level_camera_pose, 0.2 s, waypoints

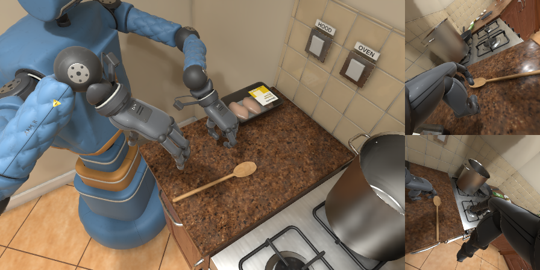R -93 465 355, 0 100 0, 97 0 -23, 96, tips 17 -13 122, 29 106 123, 6 107 125, -18 107 121. L 65 680 539, 6 99 -8, -80 9 59, 13, tips 17 -26 108, 26 -67 109, 6 -44 75, -13 -40 67. Camera 774, 0 77 64, 100 0 0
R477616339500600500597500477096t500500500i500500500m500500500r500500500 L516670385506599492420509559013t500500500i500500500m500500500r500500500

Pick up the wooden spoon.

L515674373506599490423511563013i500499500r500500501
